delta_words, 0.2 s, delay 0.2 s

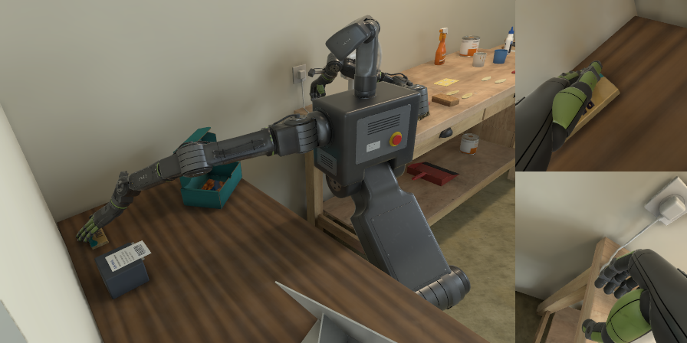R 223 567 1595, 1 100 0, -43 1 90, 43, tips 15 18 124, 21 76 125, 4 75 125, -13 76 122, -28 78 109. L -602 777 1038, -9 98 18, 95 3 30, 28, tips 56 -104 74, 26 -141 101, 4 -154 102, -18 -145 97, -40 -123 85. Base. Camera 778, -5 49 87, 100 10 0

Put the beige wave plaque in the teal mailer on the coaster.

R right 0 tipaway 0 close 1t500500500i500500500m500500500r500500500l500500500 L down 11 open 1t500500500i501497496m500500501r500500500l500500500 B500500500
